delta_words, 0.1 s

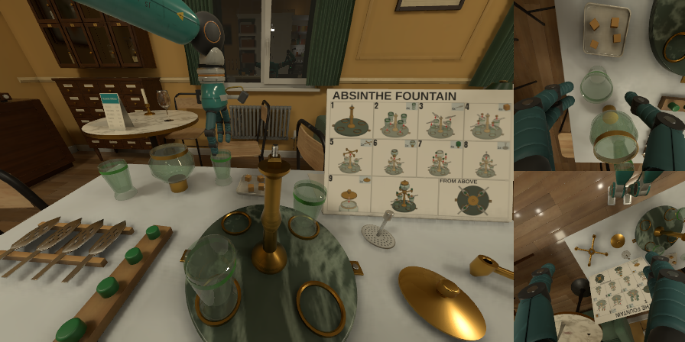R 343 -159 17, 0 100 0, -91 0 42, 126, tips 0 -75 146, 12 74 147, -12 74 147. L -102 168 446, 1 100 0, -10 0 -100, 74, tips 0 46 146, 12 -45 147, -12 -45 147. Base. Head 25 30. Camera 300, 0 50 87, 100 0 0

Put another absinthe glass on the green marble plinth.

R right 0 L left 3 down 6 away 5 tipaway 0 open 1t500500500i500500500m500500500 B500500500
